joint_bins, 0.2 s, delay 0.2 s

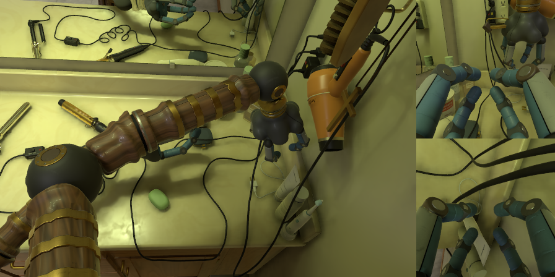R joints -44 69 85 91 -75 -72 56, 784 -349 173, 19 -35 -92, -21 -93 31, 46, tips 0 -33 179, 32 0 178, 0 32 178, -33 0 178. L joints 32 10 -52 92 -78 32 -136, 746 -95 195, 60 -78 16, -64 -36 68, 28, tips 0 24 179, 24 0 179, 0 -24 179, -24 0 179. Torso joints 396. Base. Camera 266 -212 852, 56 8 -82, 28 -96 10

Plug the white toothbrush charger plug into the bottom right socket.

133 127 136 121 136 125 127 59 128 128 128 128 128 128 128 128 128 128 128 128 128 128 128 128 128 128 128 36 128 128 128 128 128 128 128 128 128 128 128 128 128 128 128 128
